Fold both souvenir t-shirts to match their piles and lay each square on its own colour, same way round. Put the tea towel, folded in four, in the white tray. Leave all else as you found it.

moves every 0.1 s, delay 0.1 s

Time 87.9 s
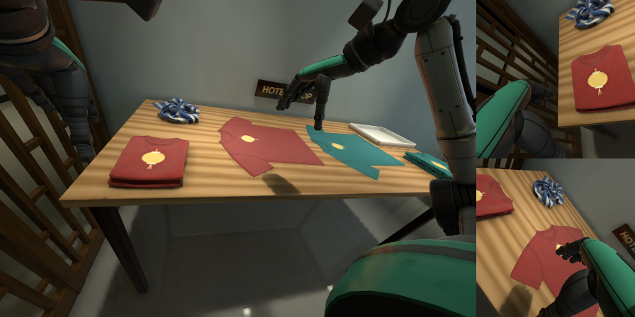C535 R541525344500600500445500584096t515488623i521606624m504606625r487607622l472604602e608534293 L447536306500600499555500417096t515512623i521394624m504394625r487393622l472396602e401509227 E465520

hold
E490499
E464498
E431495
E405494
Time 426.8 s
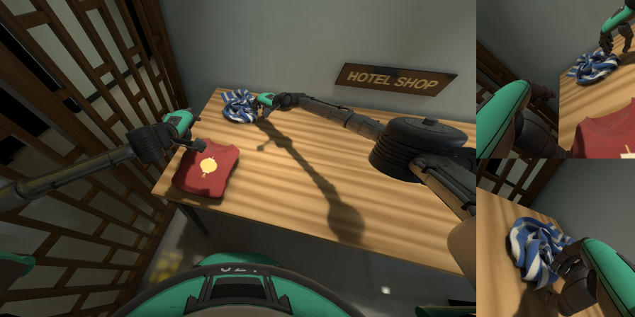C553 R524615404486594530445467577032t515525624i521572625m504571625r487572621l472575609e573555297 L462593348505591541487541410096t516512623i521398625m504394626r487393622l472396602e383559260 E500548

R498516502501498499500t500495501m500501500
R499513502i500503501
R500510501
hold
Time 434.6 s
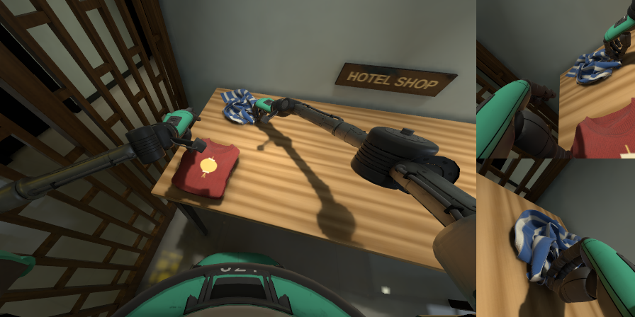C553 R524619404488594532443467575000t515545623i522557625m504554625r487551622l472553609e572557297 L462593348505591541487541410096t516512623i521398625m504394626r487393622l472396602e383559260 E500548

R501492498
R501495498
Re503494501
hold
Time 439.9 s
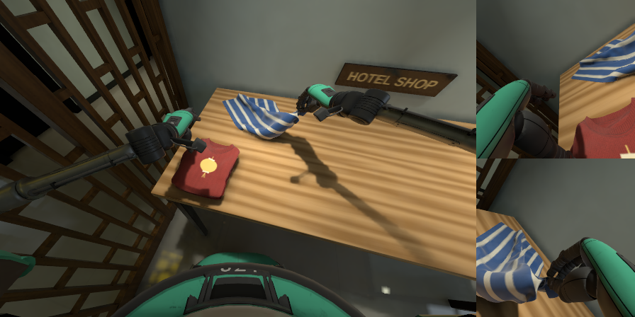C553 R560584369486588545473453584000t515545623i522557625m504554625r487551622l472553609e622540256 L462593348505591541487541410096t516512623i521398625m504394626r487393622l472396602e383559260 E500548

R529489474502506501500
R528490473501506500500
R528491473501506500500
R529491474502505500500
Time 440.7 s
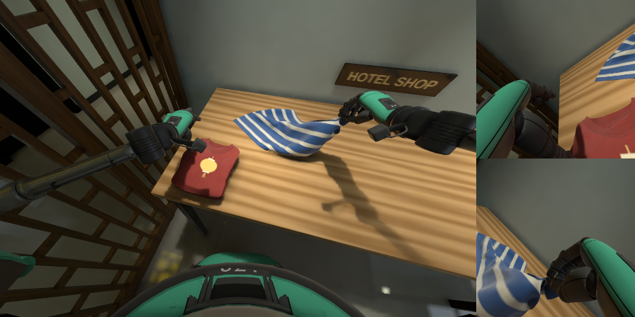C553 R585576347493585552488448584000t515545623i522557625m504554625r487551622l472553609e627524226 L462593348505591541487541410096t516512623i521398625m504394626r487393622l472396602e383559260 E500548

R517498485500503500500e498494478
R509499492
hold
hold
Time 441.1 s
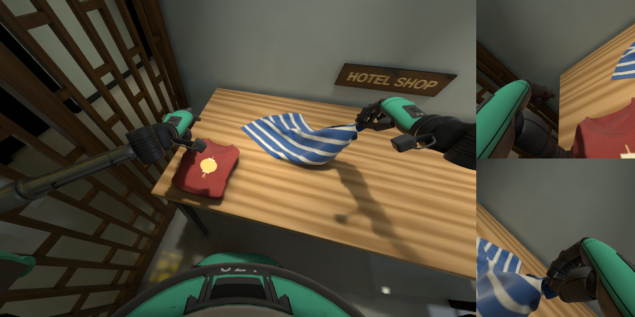C553 R591575341495585552491447585000t515545623i522557625m504554625r487551622l472553609e627523221 L462593348505591541487541410096t516512623i521398625m504394626r487393622l472396602e383559260 E500548

R500500500
hold
hold
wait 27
R504500494500501500500
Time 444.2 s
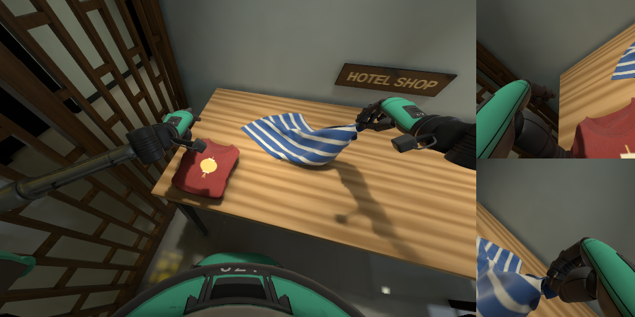C553 R591575341495585552491448585000t515545623i522557625m504554625r487551622l472553609e627523220 L462593348505591541487541410096t516512623i521398625m504394626r487393622l472396602e383559260 E500548

R510500487499501500500
R515501478498502500500
R519502473497502500500
R521503470496503500500
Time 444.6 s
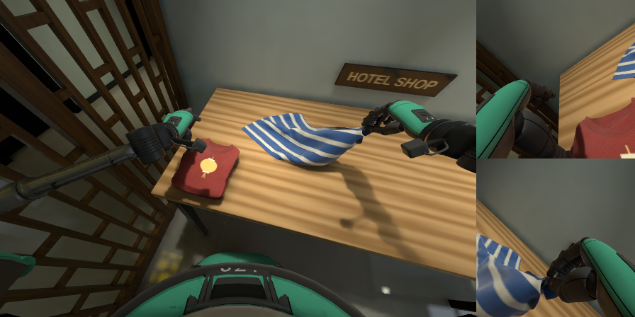C553 R596576334496586551493449586000t515545623i522557625m504554625r487551622l472553609e624519212 L462593348505591541487541410096t516512623i521398625m504394626r487393622l472396602e383559260 E500548

R522504470495503500500
R521505471495503500500
R521506472495503500500
R521507471495503500500
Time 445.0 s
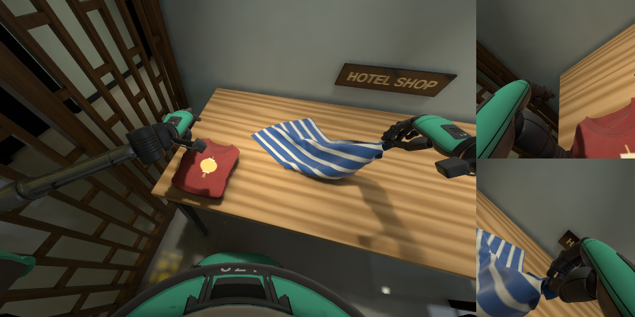C553 R605578322499589545497455589000t515545623i522557625m504554625r487551622l472553609e619512201 L462593348505591541487541410096t516512623i521398625m504394626r487393622l472396602e383559260 E500548

R522507471495503500500
R522509472495504500500
R521510473494504500500
R521512473494504500500
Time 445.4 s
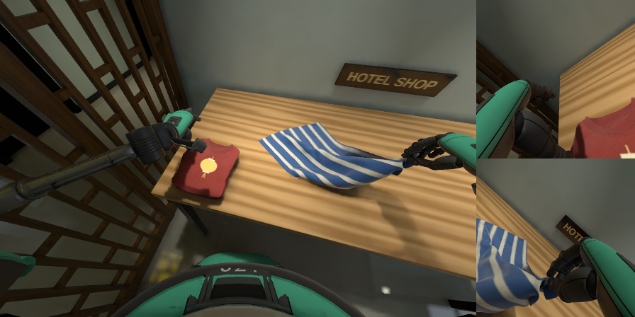C553 R614581309501592539502461592000t515545623i522557625m504554625r487551622l472553609e613506194 L462593348505591541487541410096t516512623i521398625m504394626r487393622l472396602e383559260 E500548

R520514474494504500500
R519518475494505501500
R517522477494505501500
R514526481495505500500
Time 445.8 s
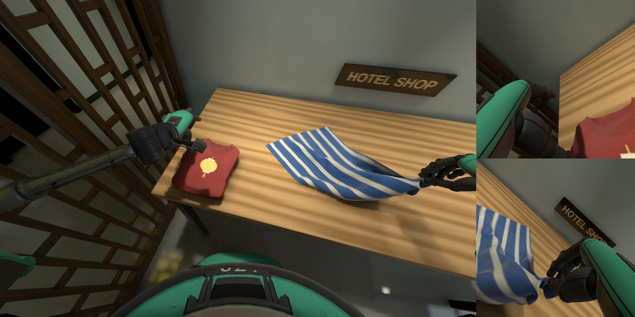C553 R622588298502595531508469595000t515545623i522557625m504554625r487551622l472553609e611503191 L462593348505591541487541410096t516512623i521398625m504394626r487393622l472396602e383559260 E500548

R512529484495505500500
R510532486496504500500
R509533488496503500500
R507534489495502501500
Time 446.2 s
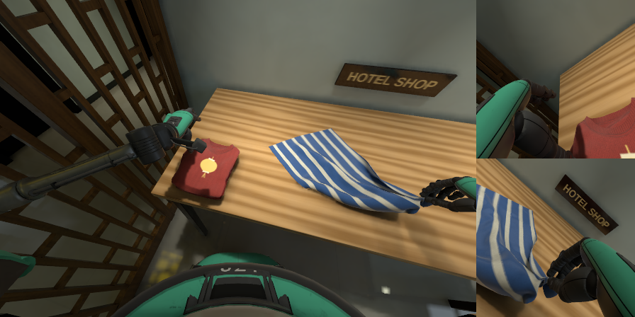C553 R627601291503597525514475596000t515545623i522557625m504554625r487551622l472553609e613511190 L462593348505591541487541410096t516512623i521398625m504394626r487393622l472396602e383559260 E500548

R506533491495502501500
R505527494496501500500
R504519496497500500500
R502510498
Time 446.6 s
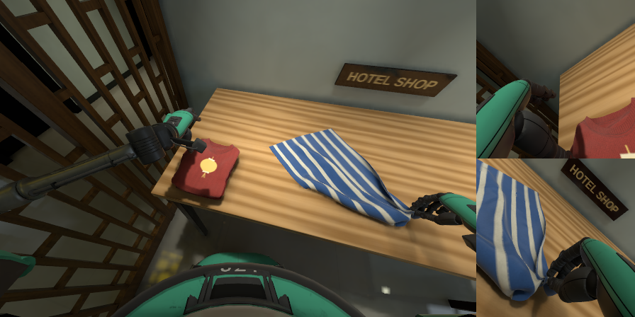C553 R630614287503598519516481597000t515545623i522557625m504554625r487551622l472553609e616517193 L462593348505591541487541410096t516512623i521398625m504394626r487393622l472396602e383559260 E500548

R500503499499500500500
hold
hold
R500500500
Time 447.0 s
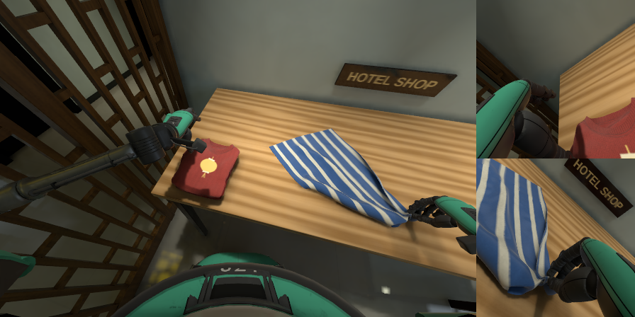C553 R630616287503598517516482597000t515545623i522557625m504554625r487551622l472553609e616517193 L462593348505591541487541410096t516512623i521398625m504394626r487393622l472396602e383559260 E500548

hold
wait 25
R501500495499501500500
R502500490498501500500
R502501484497502500500
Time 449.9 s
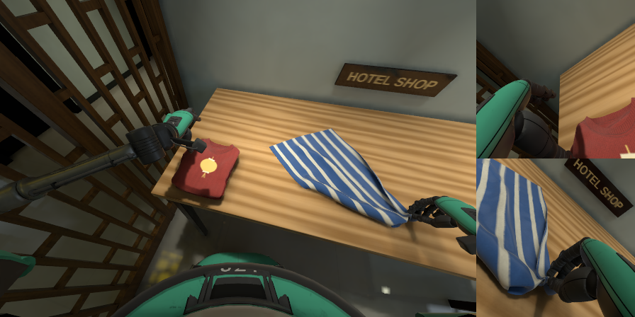C553 R630616286503599516517483597000t515545623i522557625m504554625r487551622l472553609e616516193 L462593348505591541487541410096t516512623i521398625m504394626r487393622l472396602e383559260 E500548

R502502480496503501500
R503504478495504501500
R503505479495504501500
R503506483496504501500
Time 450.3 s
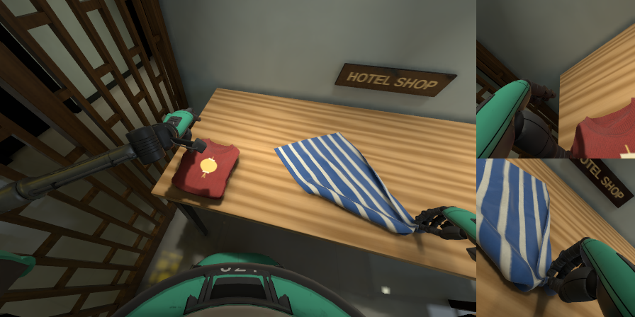C553 R631617277502599510522489597000t515546623i522557625m504554625r487551622l472553609e614512191 L462593348505591541487541410096t516512623i521398625m504394626r487393622l472396602e383559260 E500548

R502505488497503501500
R501503494
hold
hold
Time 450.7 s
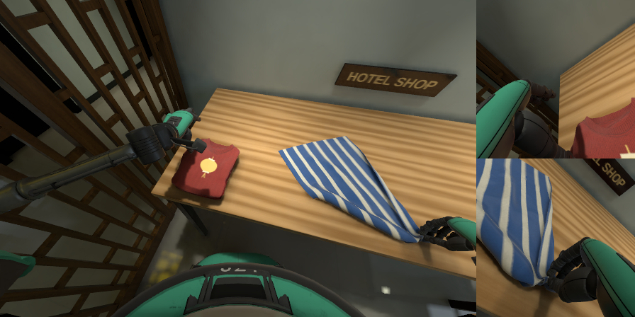C553 R632619273502600507525493597000t515546623i522557625m504554625r487551622l472553609e613511191 L462593348505591541487541410096t516512623i521398625m504394626r487393622l472396602e383559260 E500548

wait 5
Rt503524487
Rt502515493i498489496m500496498r500502500l500503500
Rt500499499i499498499m500502500r500507500l500506500
Rt500489501i499503500m500506500r500507500l500507500
Rt500488501i500503500m500507500r500508500l500506500
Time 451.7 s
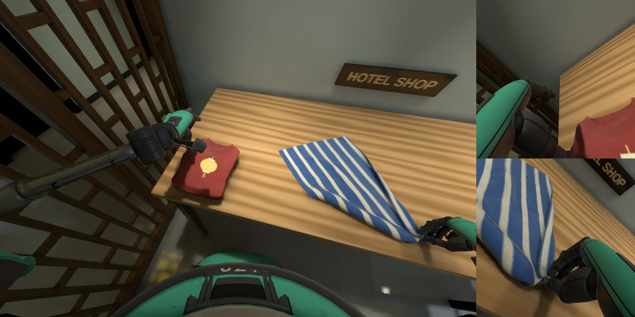C553 R632619273502600507525493597000t515542623i521557625m504556625r487556622l472558609e613511191 L462593348505591541487541410096t516512623i521398625m504394626r487393622l472396602e383559260 E500548

Rt501488502l501505500
Rt500494501i500503500m500503500r500504500l501505500
Rt500493500i500506500m500506500r500507500l500508500
hold
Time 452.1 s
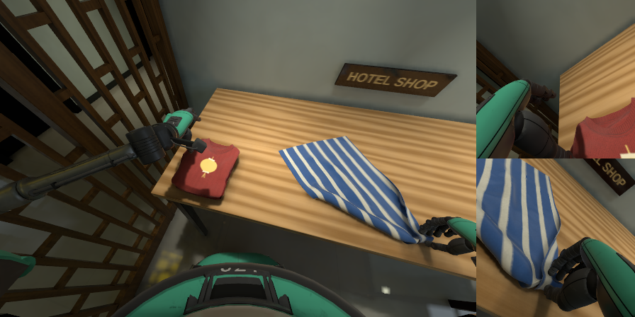C553 R632619273502600507525493597017t515531624i521562625m504563625r487563622l473565609e613511191 L462593348505591541487541410096t516512623i521398625m504394626r487393622l472396602e383559260 E500548

Rt500497500
Rt500498500i500503500m500503500r500503500l500502500
Rt500495500i500506500m500505500r500505500l500505500
hold
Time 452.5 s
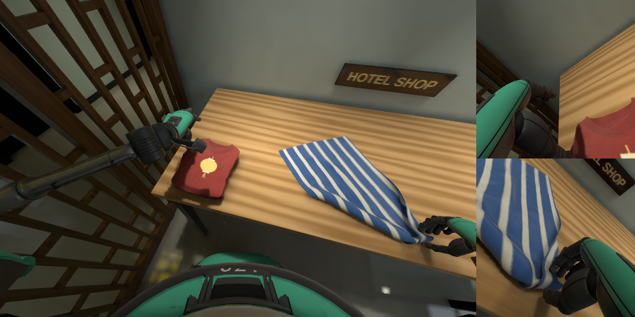C553 R632619273502600507525493597027t515526624i521568625m504568625r487569622l472570609e613511191 L462593348505591541487541410096t516512623i521398625m504394626r487393622l472396602e383559260 E500548

hold
Rt500497500i500502500m500503500r500503500l500503500
Rt500495500i500504500m500504500r500504500l500504500
hold
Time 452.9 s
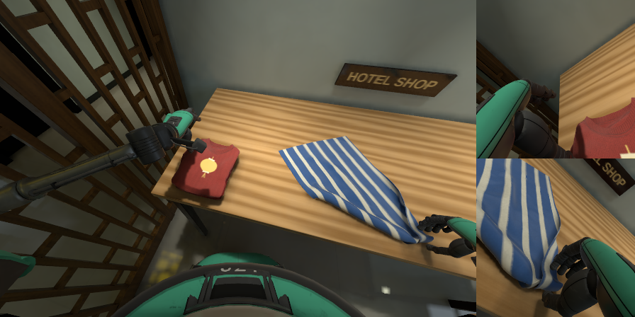C553 R632619273502600507525493597037t515521624i521573625m504573625r487574622l472576609e613511191 L462593348505591541487541410096t516512623i521398625m504394626r487393622l472396602e383559260 E500548

hold
hold
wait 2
R501494500501499499500t500499500i500501500m500502500r500501500l500502500
R501487500
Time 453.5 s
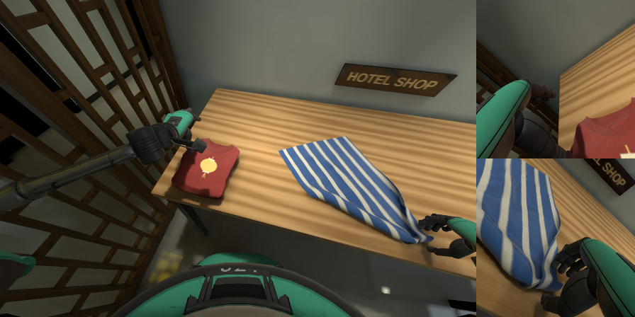C553 R632619273502600507525493597042t515518624i521575625m504575625r487575622l472577609e613510191 L462593348505591541487541410096t516512623i521398625m504394626r487393622l472396602e383559260 E500548

R500480501502497499500r500501500
R499476503504496500500
R499475508504495500500
R497478514504495499500
